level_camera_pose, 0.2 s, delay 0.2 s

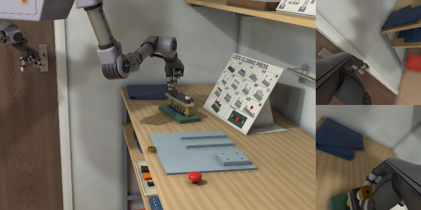R 67 459 2018, 0 100 -1, 36 1 93, 23, tips 15 28 124, 22 66 126, 5 65 125, -11 40 59, -27 38 54. L -619 415 2138, 0 100 0, -48 0 -88, 96, tips 15 12 123, 26 -105 124, 5 -106 125, -16 -106 122, -40 -102 103. Base. Camera 589, 0 27 96, 100 -1 0
R517615754500600499536501593023t500500500i500500500m500500500r500500500l500500500 L345604785500600500452500412096t500500500i500500500m500500500r500500500l500500500 B500500500

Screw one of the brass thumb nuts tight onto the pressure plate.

R517615755500600499595501530008t502515496i499491497m500494498r500501498l500501498
